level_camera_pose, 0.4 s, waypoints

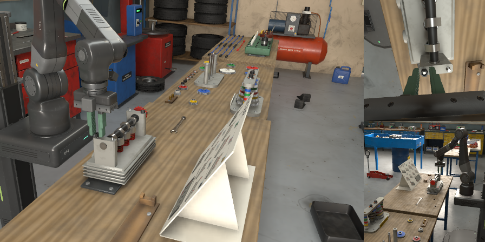R -220 418 866, 0 100 0, 95 0 -30, 19. Base. Camera 1400, 2 40 92, 100 -5 0
R445605467500600500595500470019 B500500500

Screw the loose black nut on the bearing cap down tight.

R445605466500600500580500560019
